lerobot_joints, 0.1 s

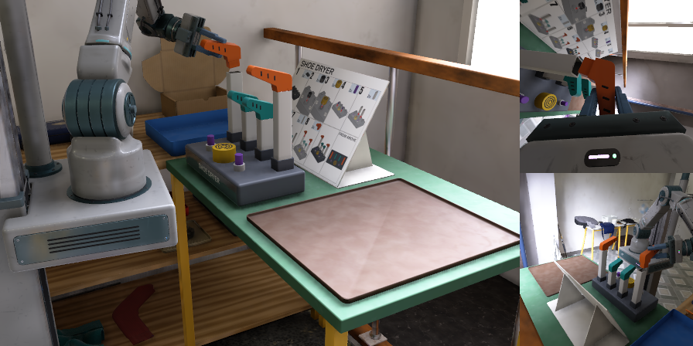R joints -68 40 6 83 116 -102 32, 400 416 337, 70 -64 -30, 32 -9 94, 30. Torso joints 548. Base. Camera 37 -1063 560, 28 89 -36, 95 -31 -2
{"j1.pos": -67.9, "j2.pos": 40.4, "j3.pos": 6.1, "j4.pos": 82.7, "j5.pos": 115.7, "j6.pos": -101.9, "j7.pos": 32.1, "grip.pos": 28, "t1.pos": 548.2, "forward.pos": 0.0, "left.pos": 0.0, "turn_left.pos": 0.0}

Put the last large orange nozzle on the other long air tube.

{"j1.pos": -67.4, "j2.pos": 40.2, "j3.pos": 6.2, "j4.pos": 83.4, "j5.pos": 116.0, "j6.pos": -101.1, "j7.pos": 32.4, "grip.pos": 17, "t1.pos": 548.2, "forward.pos": 0.0, "left.pos": 0.0, "turn_left.pos": 0.0}
